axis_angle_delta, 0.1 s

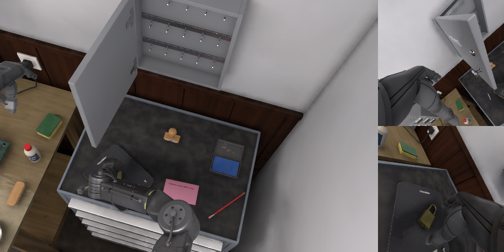R 544 50 80, 7 -21 -98, 94 34 -1, 46, tips 13 -1 105, 13 80 105, 5 36 62, -8 34 55, -18 33 50. L 525 220 575, 0 0 -100, -100 0 0, 81, tips 13 10 103, 18 -89 104, 3 -89 105, -11 -90 102, -24 -88 86. Camera 170 -210 1351, 45 4 -89, 26 -96 9

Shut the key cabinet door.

right gripper: 5.3; thumb: -0.1 -0.5 -0.1; index: 0.2 0.5 0.0; middle: -0.1 0.5 2.0; ring: 0.0 -0.1 1.3; little: 0.1 -0.2 0.5
left position: 0.0 0.0 0.0; rotation: 0.28 -0.96 0.04 0.1
